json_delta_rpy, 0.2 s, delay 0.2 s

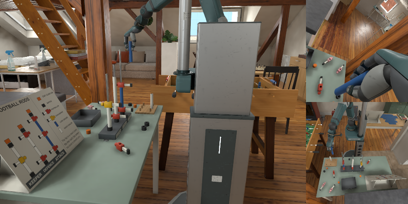R 298 499 424, 1 0 -100, 45 89 0, 11, tips 15 32 124, 21 59 125, 4 58 125. Base. Camera -1102 175 504, 95 13 -28, 13 -99 0

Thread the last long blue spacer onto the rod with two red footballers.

{"arm": {"position": {"x": -28.2, "y": 9.6, "z": 36.9}, "rotation": {"roll": -0.1, "pitch": 0.2, "yaw": 2.9}, "grip": 0.00}}
